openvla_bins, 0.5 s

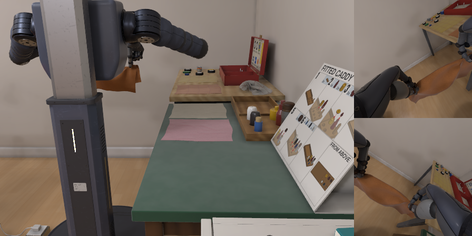R -226 -258 1548, -9 95 29, 6 -28 96, 0, tips 20 51 122, 18 64 124, 6 45 62, -10 43 56, -22 42 51. L -403 -261 1565, 15 94 30, -6 31 -95, 0, tips 13 -44 125, 22 -46 124, 6 -56 127, -10 -43 56, -22 -42 51. Base. Camera 1150, -3 -96 -29

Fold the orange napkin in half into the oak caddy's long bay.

128 128 128 128 128 128 0 128 128 128 128 128 128 128 128 128 128 128 128 128 128 128 128 128 128 128 128 128 0 128 128 128 128 128 128 128 128 128 128 128 128 128 128 128 236 128 128
